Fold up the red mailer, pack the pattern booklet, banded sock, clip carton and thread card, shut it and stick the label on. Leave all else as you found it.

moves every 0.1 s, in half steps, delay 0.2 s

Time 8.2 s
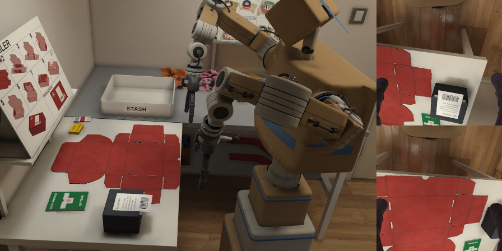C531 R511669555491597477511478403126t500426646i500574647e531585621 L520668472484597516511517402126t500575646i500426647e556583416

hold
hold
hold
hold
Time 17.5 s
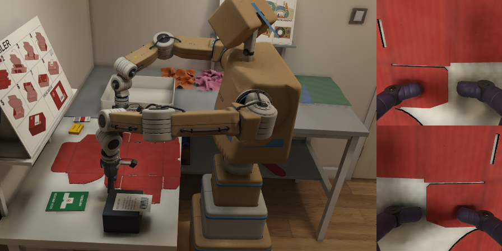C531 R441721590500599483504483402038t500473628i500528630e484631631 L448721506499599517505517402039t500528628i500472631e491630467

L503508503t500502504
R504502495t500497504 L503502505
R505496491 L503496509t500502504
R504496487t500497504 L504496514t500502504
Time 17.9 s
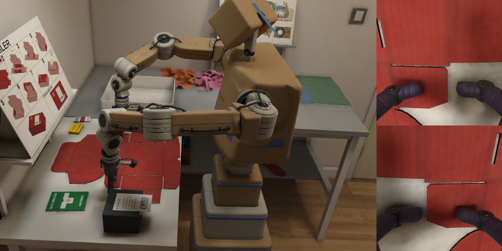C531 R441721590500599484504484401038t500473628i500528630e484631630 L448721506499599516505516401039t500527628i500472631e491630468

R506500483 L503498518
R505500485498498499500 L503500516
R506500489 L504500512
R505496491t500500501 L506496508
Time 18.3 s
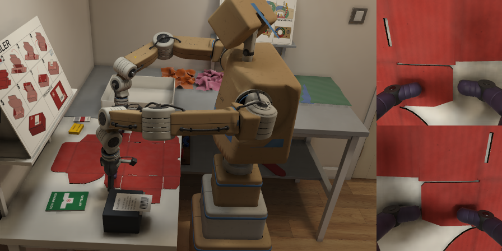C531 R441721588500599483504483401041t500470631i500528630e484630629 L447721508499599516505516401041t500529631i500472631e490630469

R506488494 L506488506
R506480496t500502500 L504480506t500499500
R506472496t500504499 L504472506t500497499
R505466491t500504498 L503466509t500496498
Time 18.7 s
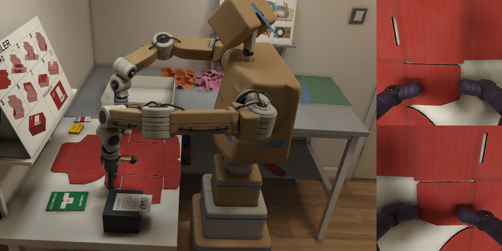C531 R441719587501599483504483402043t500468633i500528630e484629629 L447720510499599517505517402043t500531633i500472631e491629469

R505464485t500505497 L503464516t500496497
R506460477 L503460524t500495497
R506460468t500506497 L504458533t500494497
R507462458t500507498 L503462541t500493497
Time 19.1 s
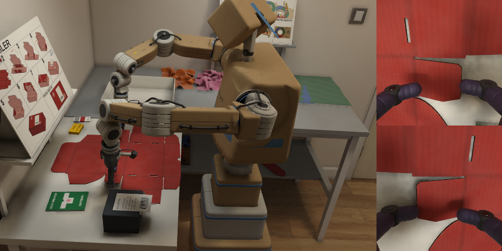C531 R442713586500599483504483402042t500468631i500528630e484625628 L447713511499599517505517402043t500532632i500472631e491625470

R508468450 L503468549
R507478446 L503478556
R508486444498500499500t500503501 L503486556503500499500t500497501
R507494446492500499500 L501494555509500499500
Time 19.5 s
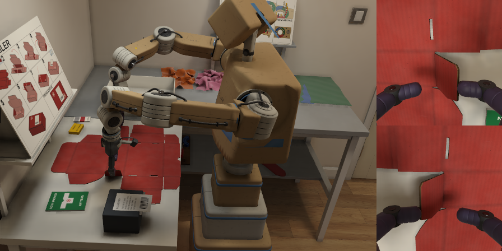C531 R442706579500599483504483402038t500473628i500528630e484622623 L447706518499599517505517402039t500527628i500472631e490622475

R507500446484500499500t500499502 L501500555516500501500t500501503
R506508451475500498500t500497502 L502508551525500502500t500503503
R506514458471500499500t500496503 L501514540529500501500t500504503
R506522470471500499500t500495503 L503522530531500502500t500504502
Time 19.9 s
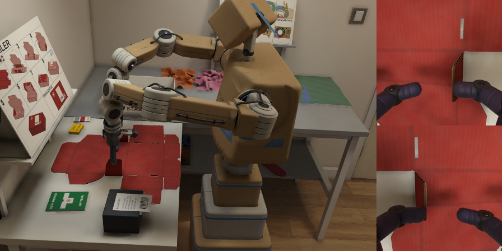C531 R442704566501597476504476403034t500476628i500528630e484624617 L446705530499597524504524403035t500524628i500472631e490624480

R506526483471500499500 L503526518528500503500t500503501
R505530491477500501500t500497501 L503530509523500501500
R504532495483500501500 L503530505515500501500t500502501
R503528497t500499500 L503528503508500501500
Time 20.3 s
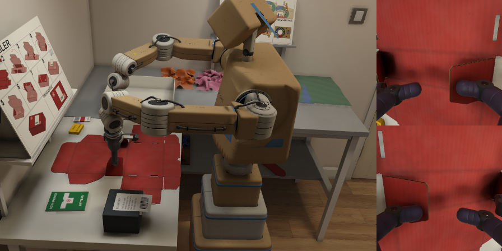C531 R443709560502591460504460409039t500472631i500528630e483630623 L446709536498591541504541409039t500528630i500472631e490630474

R504522501494500500500 L504522501506500502500
R504516501 L504516499504500501500t500501500
R504504501500500500500t500499499 L503504499500500500500
R503472509511500499500 L503472491492500499500
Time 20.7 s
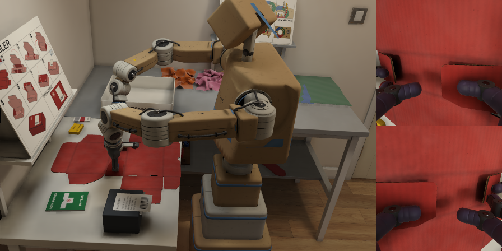C531 R443715559502588452504452412040t500471631i500528630e484636627 L446715537498588548504548412040t500529631i500472631e490636471

R502440520519502500500 L504440480482500498500t500501500
R502410526525500502500 L505412472475500498500
R510406533527500502500t500501500 L512406470473500499500t500499499e501418528
R542446539521500501500 L545446466479500499500e508446488
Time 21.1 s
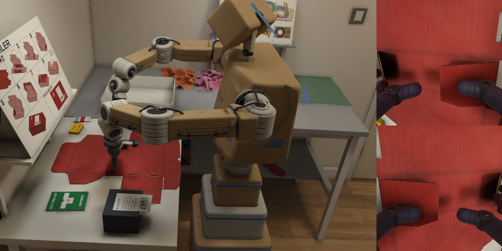C531 R442708562502592460504460409041t500470630i500528630e484628625 L446708534498591540504540409041t500530631i500472631e490628473

R576490544513500500500e507482563 L580490463486500498500e511482447
R594518548509500499500 L597518460491500497500e514508431
R596518548507500498500 L599518461492500499500e517514436
R596520548507500498500 L599520461492500497500e517514442
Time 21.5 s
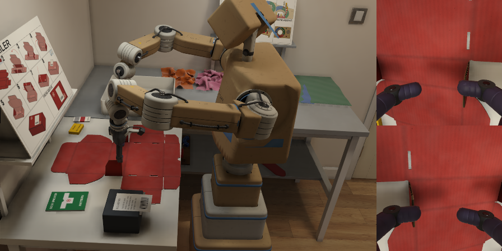C531 R452700571500596472504472404040t500471630i500528630e485622635 L457700526498596528504528404040t500529630i500472631e493622464

R593518545507500498500 L594518464494500498500e518510451
R558510528 L560510478
hold
L504500499499502497500
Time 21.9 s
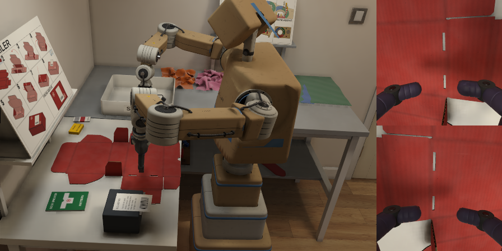C531 R471704580500597476504476403040t500471630i500528630e488624647 L476704519498597524505524403040t500529630i500472631e496623453

R502498501
hold
R509498503 L509498497
R540506519504498501500 L541506484498500499500
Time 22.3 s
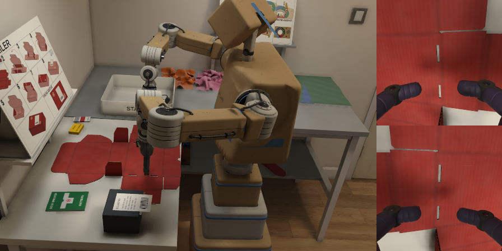C531 R472705581501597476504476403040t500471630i500528630e488624647 L477705518499597523504523403040t500529630i500472631e496624454

R574516537506498500500 L577514471494500500500
R593520545508500501500 L596520464492500499500
R591528545506500500500 L594528464492500499500
R569550533504500499500 L572552473
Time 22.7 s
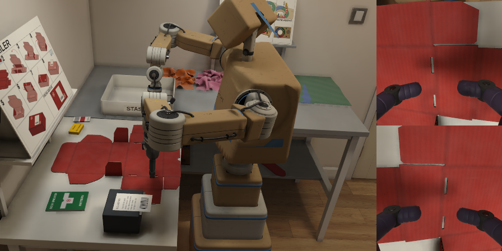C531 R482707586501598479505479402040t500471630i500528630e490626652 L487707514498598521504521402040t500529630i500472631e498625449

R542570520505500497500 L545570485496500499500
R521558507 L523558495
R509528499 L508528503
R505510491 L503510509
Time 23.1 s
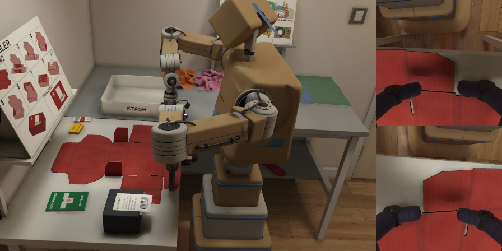C531 R494719592501599483504483402040t500471630i500528630e490634654 L500719509499598517504517402040t500529630i500472631e499634447

R502500486e493498483 L502500513
R502500486t500500501e494496487 L502500513t500500501
R501498490 L501498509
R503492492 L500492506
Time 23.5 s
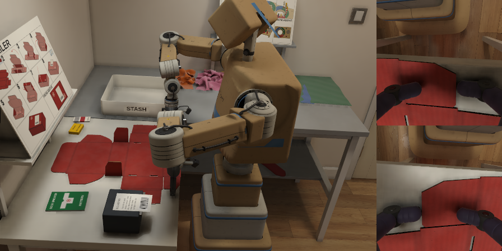C531 R494721591501599483504483402039t500472629i500528630e489635652 L500721511499599517504517402040t500528629i500472631e498635449

R502484494497500501500t500502501 L500486506e498484499
R502478494t500503500 L500478506
R502472494t500505499 L502472507t500496499
R501468490 L503466511
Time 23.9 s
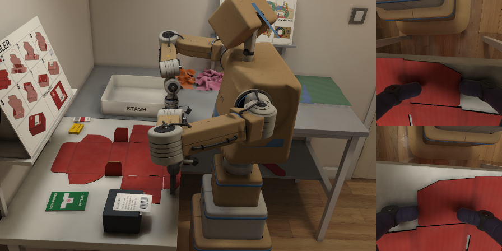C531 R494720589501599483504483402042t500469631i500528630e489634651 L500720512499599517504517402042t500531631i500472631e497634450

R503464484t500506498 L501464515t500495499
R504460476t500506498 L501458523t500494498
R502458467t500507497 L500460532t500493498
R504462457t500508497e490460461 L501462542t500492498
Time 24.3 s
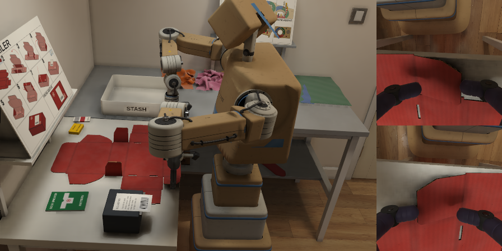C531 R494714588500599483504483402043t500468631i500528630e488630650 L500714513499599517504517402043t500532631i500472631e497629452

R504468451t500508498e491456451 L500468551e486466544
R503478446e492468449 L498478556t500493500e486464550
R504486444t500503502 L499488554504500499500e490480549
R504492444490500499500t500500503 L498492556510500501500
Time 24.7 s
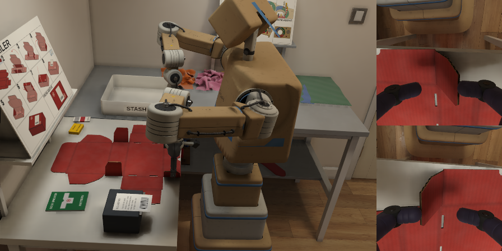C531 R495706581500599483504483401037t500474627i500528630e487621643 L500706520499599516504516401038t500527628i500472631e494622459

R503498446484500499500t500498504 L499500554516500501500t500502503
R503506453477500501500t500496504 L499506548523500501500t500504503
R504514457471500499500t500495503 L501514542529500501500t500506503
R504522470469500498500t500494502 L501522530531500502500t500506503
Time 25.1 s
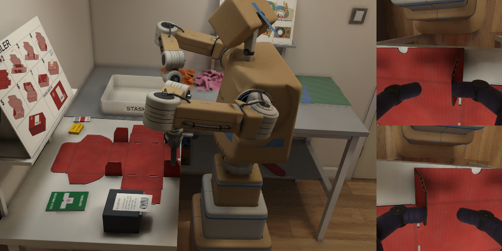C531 R495704570501598478504478403033t500478628i500528630e485620635 L499705531499598522504522402033t500522628i500472631e492620466

R504526480471500499500t500496501 L502526520528500503500t500505502
R503530491477500501500t500497501 L501528511522500503500
R503530497485500501500 L501530504516500501500t500502500
R503526499492500499500 L502528501510500501500
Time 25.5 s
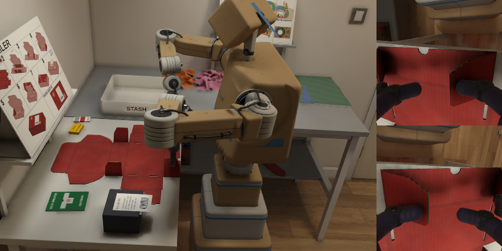C531 R495709563502591459504459409039t500472631i500528630e486631642 L499709539498591540504541409039t500528631i500472631e493631459

R503522499494500500500 L503524499506500500500
R503516499t500499499 L502516501
R502504501500500500500 L502504501500500500500
R501472509508500501500 L503472492491500501500t500500499
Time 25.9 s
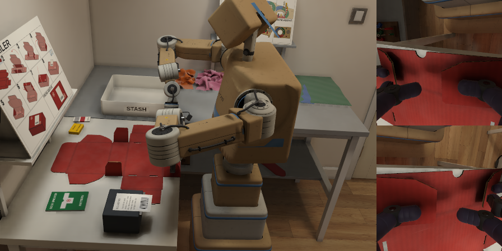C531 R495715562502588452504452412040t500471631i500528630e488640648 L499715539498588548504548412041t500529631i500472631e496640454

R500440519516500501500 L504440482483500501500
R502414526525500502500 L504412474475500498500
R503406528527500501500t500501500e499390466 L506406470473500498500t500499500e498388531
R502436520519500500500 L504438480482500498500
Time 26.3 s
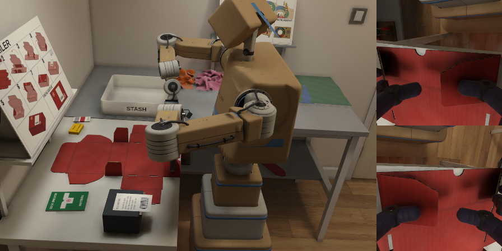C531 R495708565502591459504459409041t500470630i500528630e486628644 L499708537498591541504541409041t500529630i500472631e494628457

R501474509 L503476492492500499500
L501494498
hold
hold
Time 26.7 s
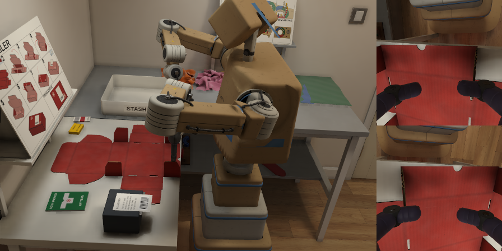C531 R495698568501595469504469405040t500471630i500528630e487619641 L499698533498595531504531405040t500529630i500472631e494618460

hold
hold
R463498515504500501500 L479502512494500500500t500495500i500505500
R424500532508500501500 L456508524489500501500
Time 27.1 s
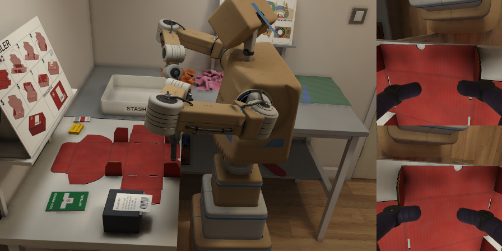C531 R495698568502595469504469405040t500471630i500528630e487619641 L499698533499595531504531405040t500528630i500472631e494618460

R404500542510500501500 L445510532487500500500i500505500
R404500542510500501500 L448512529487498500500t500497500i500505500
R405498540510500501500 L454520525487498500500i500505500
R409500540510500501500 L462532521489500501500t500498500i500505500
